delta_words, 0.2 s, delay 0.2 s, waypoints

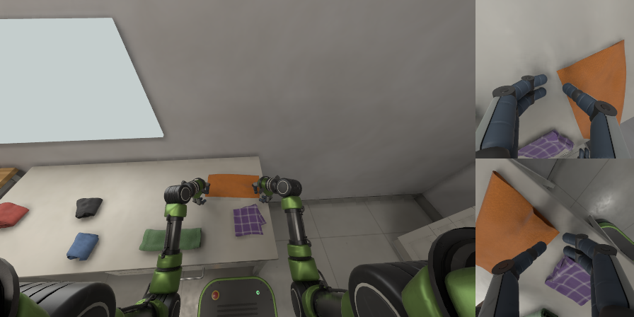R 111 756 414, -18 97 14, 69 22 -69, 25, tips 0 -22 145, 12 20 146, -12 20 146. L -169 756 409, 10 97 20, 46 -22 86, 24, tips 0 21 145, 12 -20 146, -12 -20 146. Base. Head -3 49. Camera 1600, 0 75 66, 100 0 0

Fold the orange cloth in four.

R up 35 tipnear 1 tipright 1 open 1i500500499m500500500 L up 35 tipnear 1 close 1t500500500i500499500m500500500 B501500500 E499501
